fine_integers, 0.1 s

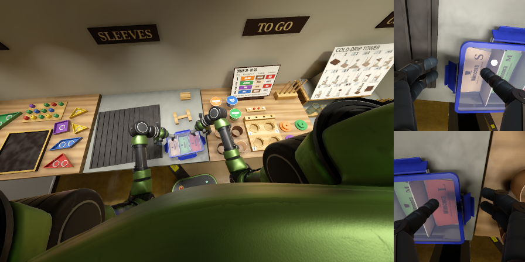R 418 -116 65, 1 7 -100, 0 -100 -7, 63, tips 0 -41 145, 12 40 146, -12 40 146. L 419 111 64, 1 -8 -100, -1 -100 8, 65, tips 0 41 145, 12 -40 146, -12 -40 147. Base. Camera 87 -14 867, 40 -9 -91, -23 -97 0
41778,-11573,6455,-30684,57,-83,6341,0,-4054,14469,1152,3995,14639,-1151,3998,14645,41927,11062,6443,30636,-142,88,6451,0,4122,14489,1151,-4047,14643,-1151,-4030,14656,0,0,0

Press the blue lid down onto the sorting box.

41722,-11601,5834,-30824,65,17,6566,0,-4254,14569,1151,4039,14569,-1151,4044,14577,41870,11100,5823,30826,-141,12,6586,0,4222,14589,1152,-4085,14645,-1151,-4100,14659,21,-2,-1
